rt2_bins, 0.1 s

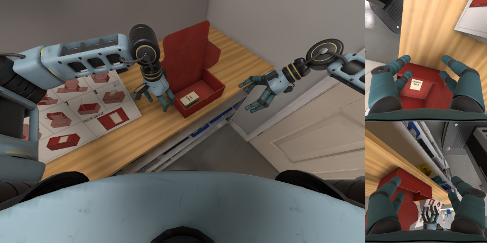R 431 -269 959, 0 57 -82, -100 0 0, 96, tips 19 -56 131, 19 56 131, -19 56 131, -19 -56 131. L 411 85 961, 1 -1 -100, 63 78 0, 59, tips 19 37 131, 19 -38 131, -19 -37 131, -19 37 131. Base. Head 0 63. Camera 117 -2 1358, 46 0 -89, -1 -100 0

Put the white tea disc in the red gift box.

0 128 128 128 128 128 128 37 128 128 128 128 128 128 128 128 128 128 128 128 121 147 128 128 127 136 121 128 128 128 128 128 128 128 128 128 128 128 128 128 128 128 128 128
